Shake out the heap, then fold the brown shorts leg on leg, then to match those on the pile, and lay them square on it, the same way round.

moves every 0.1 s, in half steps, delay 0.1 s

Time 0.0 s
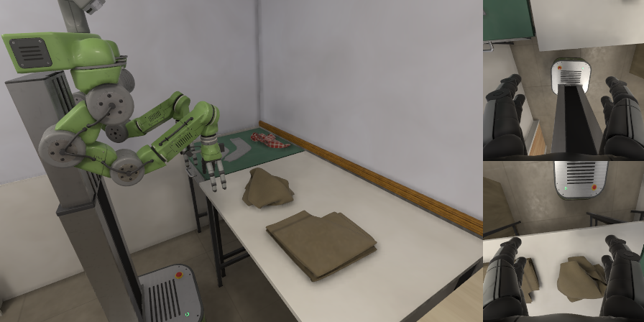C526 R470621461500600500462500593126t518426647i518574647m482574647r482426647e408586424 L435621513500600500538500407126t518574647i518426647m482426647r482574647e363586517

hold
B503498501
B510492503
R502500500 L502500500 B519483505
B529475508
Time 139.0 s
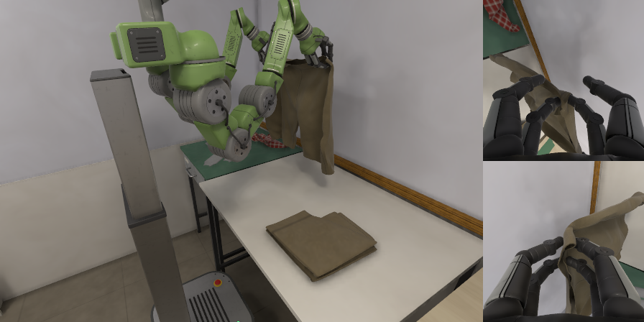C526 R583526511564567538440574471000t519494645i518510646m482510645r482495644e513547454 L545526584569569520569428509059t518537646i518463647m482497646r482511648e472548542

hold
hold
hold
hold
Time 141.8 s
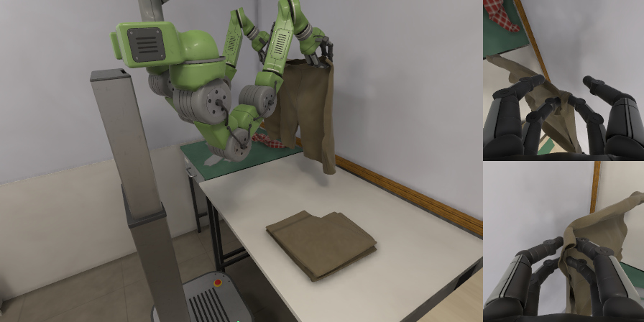C526 R583526511564567538440574471000t519494645i518510646m482510645r482495643e513547454 L545526584569569520569428509059t518537646i518463647m482497646r482511648e472548542

hold
hold
hold
hold
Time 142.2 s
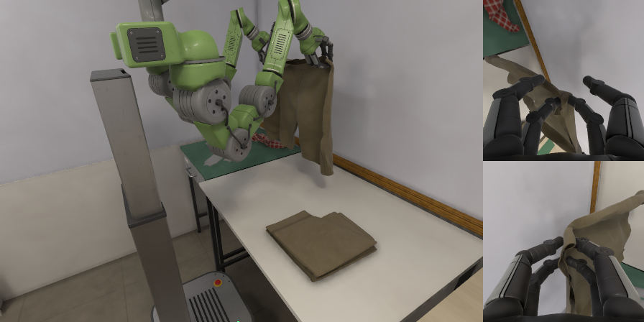C526 R583526511564567538440574471000t519494645i518510646m482510645r482495643e513547454 L545526584569569520569428509059t518537646i518463647m482497646r482511648e472548542

hold
hold
hold
hold
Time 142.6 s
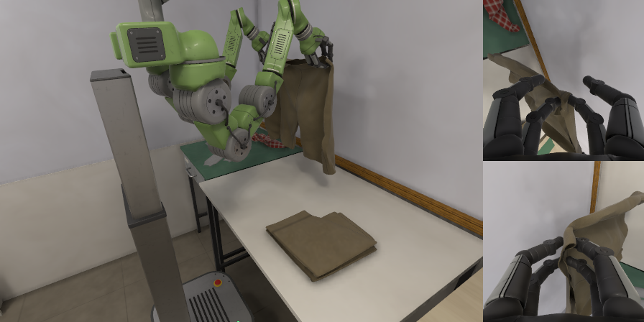C526 R583526511564567538440574471000t519494645i518510646m482510645r482495643e513547454 L545526584569569520569428509059t518537646i518463647m482497646r482511648e472548542

hold
hold
hold
hold
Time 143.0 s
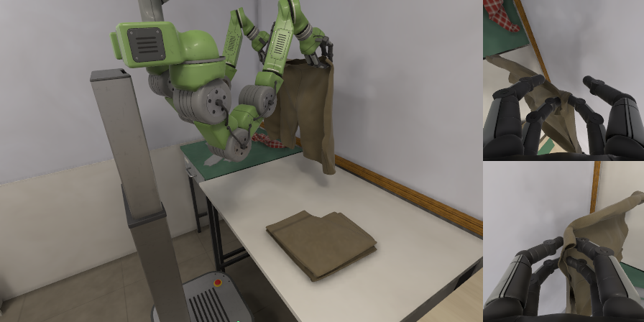C526 R583526511564567538440574471000t519494645i518510646m482510645r482495643e513547454 L545526584569569520569428509059t518537646i518463647m482497646r482511648e472548542

hold
hold
hold
hold
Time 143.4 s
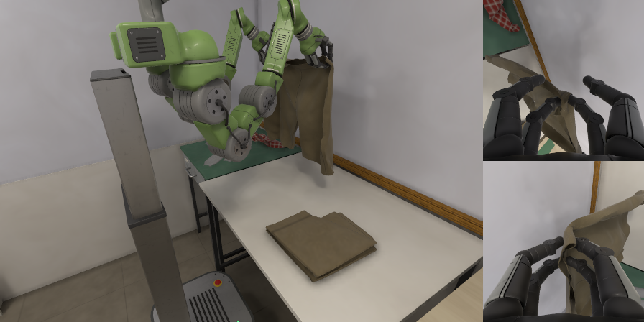C526 R583526511564567538440574471000t519494645i518510646m482510645r482495643e513547454 L545526584569569520569428509059t518537646i518463647m482497646r482511648e472548542

hold
hold
hold
hold
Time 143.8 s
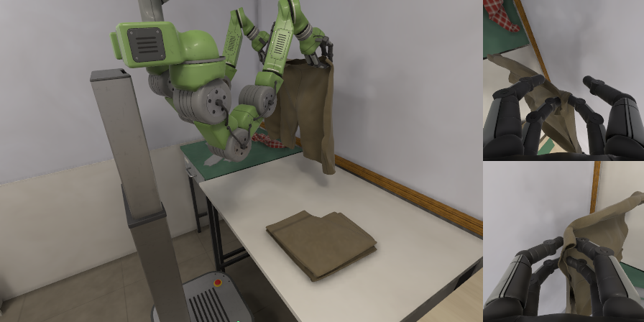C526 R583526511564567538440574471000t519494645i518510646m482510645r482495643e513547454 L545526584569569520569428509059t518537646i518463647m482497646r482511648e472548542

hold
hold
hold
hold
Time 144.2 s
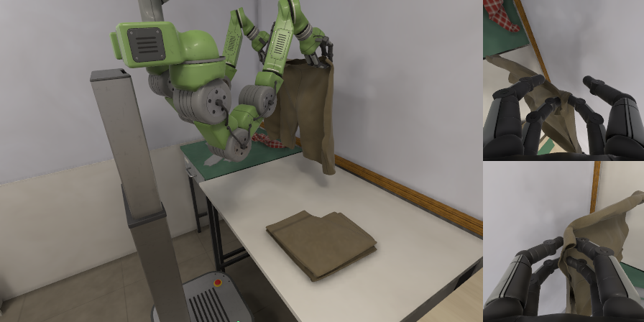C526 R583526511564567538440574471000t519494645i518510646m482510645r482495643e513547454 L545526584569569520569428509059t518537646i518463647m482497646r482511648e472548542

hold
hold
hold
hold
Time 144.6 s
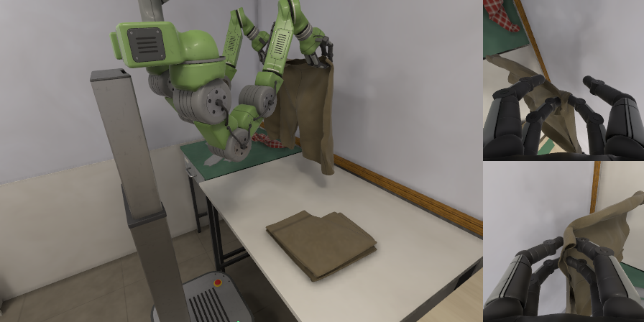C526 R583526511564567538440574471000t519494645i518510646m482510645r482495643e513547454 L545526584569569520569428509059t518537646i518463647m482497646r482511648e472548542

hold
hold
hold
hold
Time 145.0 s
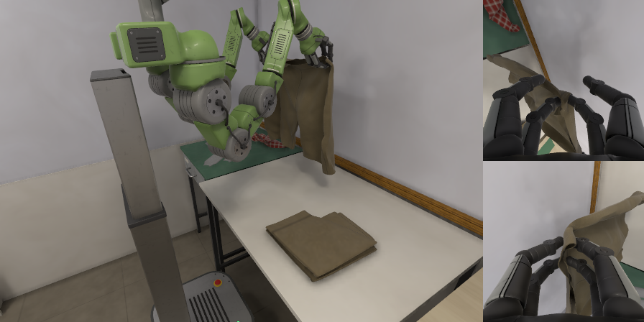C526 R583526511564567538440574471000t519494645i518510646m482510645r482495643e513547454 L545526584569569520569428509059t518537646i518463647m482497646r482511648e472548542

hold
hold
hold
hold
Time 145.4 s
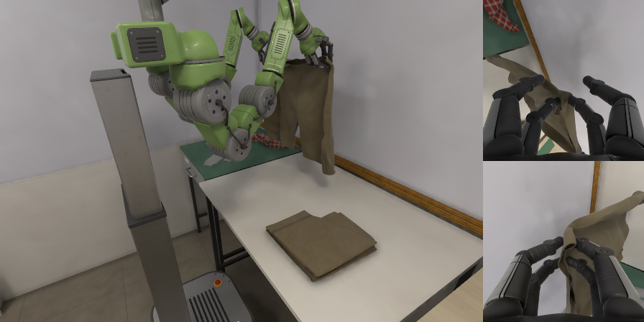C526 R583526511564567538440574471000t519494645i518510646m482510645r482495643e513547454 L545526584569569520569428509059t518537646i518463647m482497646r482511648e472548542

hold
R530498510 L530498510
R560500524 L560498526500500498500
R573502531500500498500 L571502533
R573504533 L571504533501498496500
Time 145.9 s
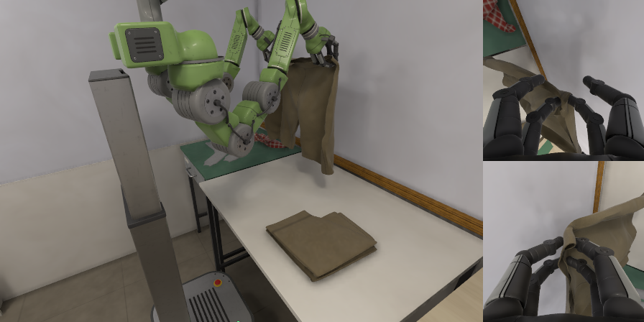C526 R591526515564567538440574470000t519494645i518510646m482510645r482495643e517545456 L553526588569569519569428509059t518537646i518463647m482497646r482511648e476546544

R566504528 L564502530
R558502525 L558500525503500496500
R553502521503500496500 L551502522503500494500
R549506518 L549504520
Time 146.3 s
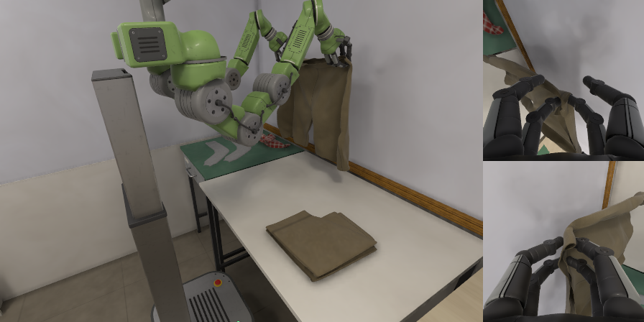C526 R606528523564567538440574470000t519495645i518510646m482510645r482495643e524539459 L568528596570568520568427509059t518537646i518463647m482497646r482511648e483542547

R544510516 L545508518501498496500
R540514515501500496500 L539510517503498494500
R532516512 L530514514
R523516507 L521516509501500496500
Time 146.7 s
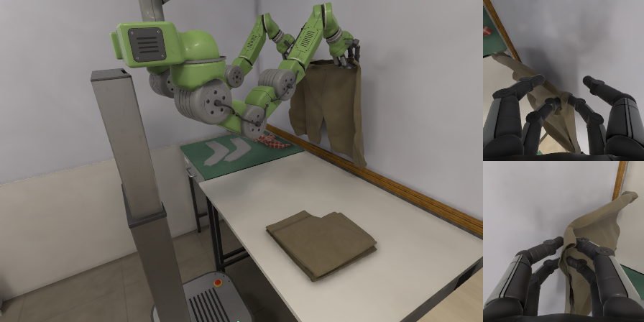C526 R616531528565565538441576471000t519495645i518510646m482510645r482495643e529537461 L578531600572566521566425508059t518537646i518463647m482497646r482511648e487539549

R510518501502500498500 L510516503501500496500
R499522494 L498520496
R486534488 L485532490
R476546483 L476546485500500500500
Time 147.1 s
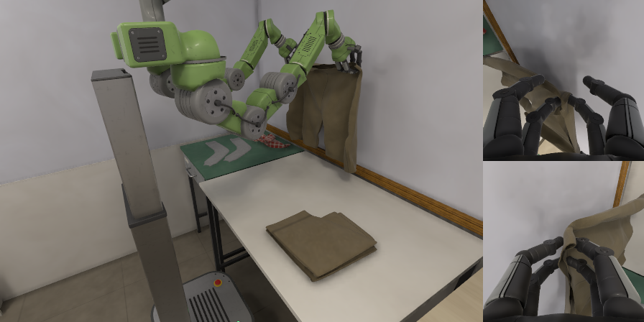C526 R618536528566565539442576471000t519495645i518510646m482510645r482495643e530539461 L580536601573565521565424508059t518537646i518463647m482497646r482511648e488543549

R465558478500498502500 L465558480
R458564475 L456564475498500502500
R452566472500500502500 L450564472497502504500
R446564469499500504500 L444560471497502506500
